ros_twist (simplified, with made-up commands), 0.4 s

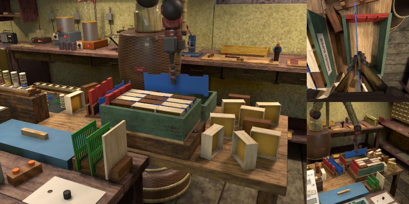R 520 258 898, 0 4 -100, -99 15 1, 1. Base. Camera 1604 481 1211, -90 -26 -35, -27 96 -2

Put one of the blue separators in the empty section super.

twist: {linear: {x: 0.002, y: -0.002, z: -0.037}, angular: {x: 0.00, y: 0.00, z: 0.00}}
gripper: {position: 0.000}
cmd_vel: {linear: {x: 0.000, y: 0.000}, angular: {z: 0.000}}
